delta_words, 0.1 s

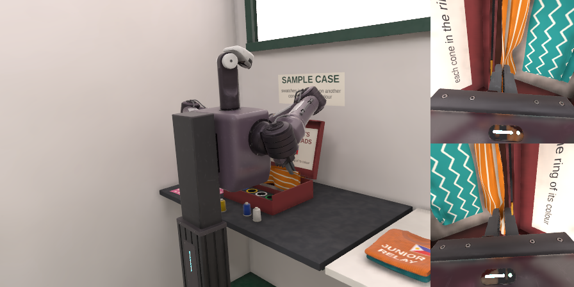R 333 522 1669, 38 88 29, 70 -48 53, 8. L 235 523 1795, 37 88 29, -70 47 -54, 3. Base. Camera 653, -2 21 98, 100 8 0

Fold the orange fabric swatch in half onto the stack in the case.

R left 3 down 6 near 4 tipaway 0 close 3 L left 3 down 6 near 5 tipright 1 open 3 B500500500
